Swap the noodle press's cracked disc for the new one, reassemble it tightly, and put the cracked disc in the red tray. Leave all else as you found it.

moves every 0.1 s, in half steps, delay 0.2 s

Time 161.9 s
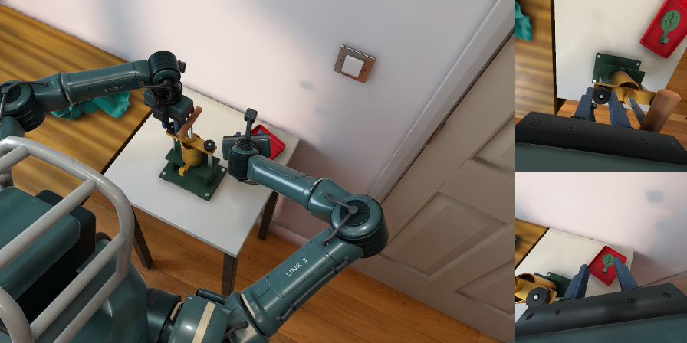C560 R515734413511563577599483500046e556668322 L464737414499600500582501443028e394687389

L502504502500610500500
L502504502500610498500
L502504502500610500500
L502504500500610500500
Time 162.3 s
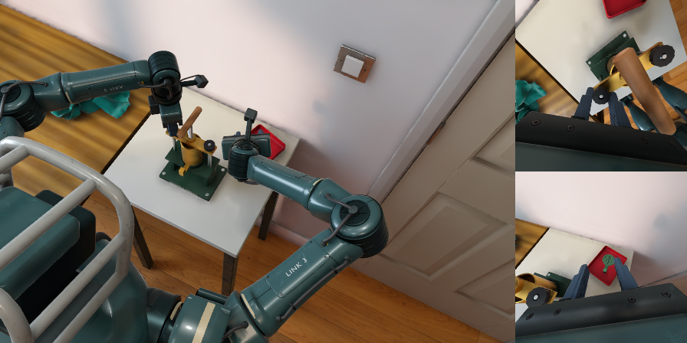C560 R515734413511563577599483500046e556668322 L464737414499600500515500401028e394687389

L502504500500610498500
L502504500500608500500
L502504500500608500500
L502504500500610500500
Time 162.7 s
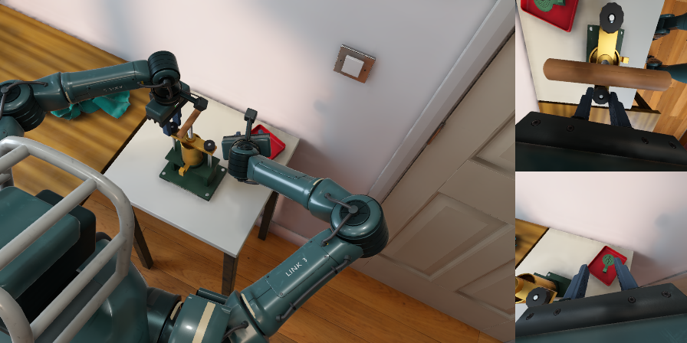C560 R515734413511563577599483500046e556668322 L464737414500600500438500422028e394687389

L502504500500610500500
L502504500500610500500
L502504500500610500500
L500504500500610500500
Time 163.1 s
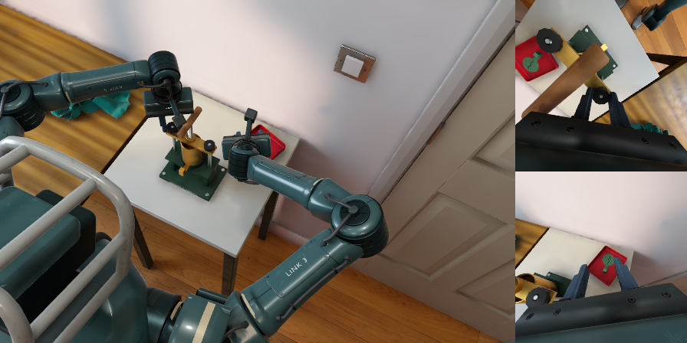C560 R515734413511563577599483500046e556668322 L464737414500600500400500492028e394687389

L500504500500610500500
L500504500500602500500
L500504500500564500500
hold
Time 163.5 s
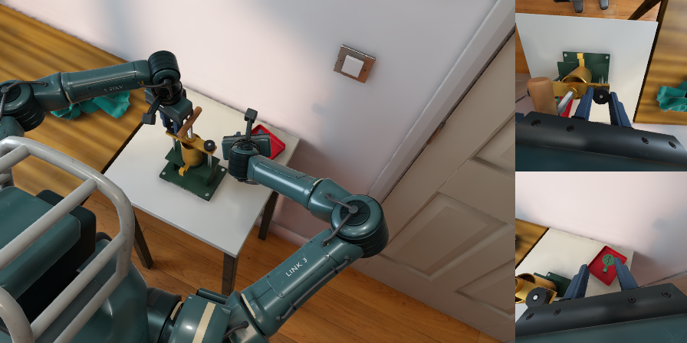C560 R515734413511563577599483500046e556668322 L464737414500600500426500567028e394687389

L500504500500504500500
hold
L500504500500502500510
hold
